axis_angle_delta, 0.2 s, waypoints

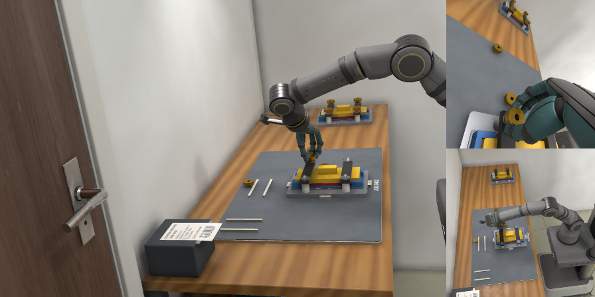R 497 -74 834, 0 0 -100, -51 -86 0, 22, tips 12 21 105, 21 55 105, 5 56 105. Base. Camera 285 1287 1338, 30 -90 -31, -95 -27 -14

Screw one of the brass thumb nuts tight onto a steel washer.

position: -0.1 0.2 0.0; rotation: 0.00 0.02 -1.00 23.0; gripper: 0.7; thumb: 0.2 1.5 -0.4; index: -0.2 -0.9 -0.2; middle: 0.0 -0.6 -0.2
base: 0.0 0.0 0.0
